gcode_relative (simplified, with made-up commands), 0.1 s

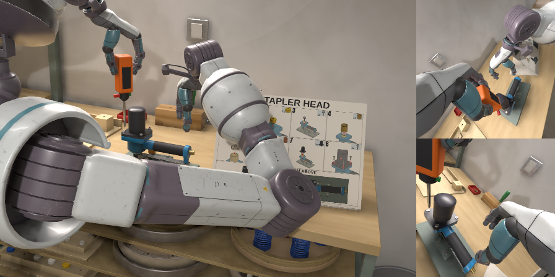R 737 -66 164, 2 5 -100, 79 61 4, 75, tips 22 10 153, 34 106 155, 9 106 154. L 630 84 318, 0 2 -100, -91 41 0, 35, tips 21 -30 153, 34 -85 155, 9 -87 155. Base. Camera -325 -712 594, 82 44 -37, 49 -87 6

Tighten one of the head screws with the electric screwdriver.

T1 G91 G1 X0.0 Y0.0 Z0.0 A0.0 B0.0 C0.0 S75.3
T2 G91 G1 X-0.9 Y-0.2 Z-2.0 A0.0 B0.0 C0.0 S20.6
